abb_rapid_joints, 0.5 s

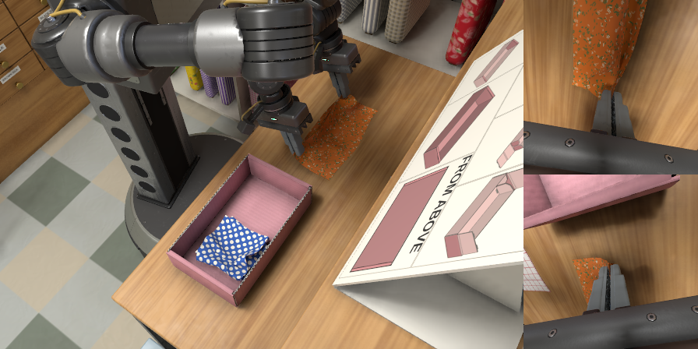R joints 107 2 -122 134 -71 -21 141, 413 -119 42, 34 -8 -94, -92 21 -34, 3. L joints 103 7 -117 124 -66 -22 101, 457 75 41, 34 -7 -94, -92 20 -35, 2. Torso joints 627. Base. Camera 647 -710 887, -27 49 -83, 92 38 -8
T_ROB_R: MoveAbsJ [107.1,1.6,-122.3,133.6,-70.7,-21.0,141.5], vmax, fine, tool0;
T_ROB_R: g_MoveTo 2.7;
T_ROB_L: MoveAbsJ [103.3,7.4,-117.2,123.9,-65.6,-22.4,101.1], vmax, fine, tool0;
T_ROB_L: g_MoveTo 2.3;
Set_torso [626.9];
Set_base [0.0,0.0,0.0];

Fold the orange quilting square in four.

T_ROB_R: MoveAbsJ [106.5,-7.9,-128.8,136.3,-70.4,-27.7,153.1], vmax, fine, tool0;
T_ROB_R: g_MoveTo 0.0;
T_ROB_L: MoveAbsJ [100.6,5.0,-120.4,128.5,-67.6,-32.0,108.3], vmax, fine, tool0;
T_ROB_L: g_MoveTo 0.0;
Set_torso [628.2];
Set_base [-0.1,0.0,0.0];
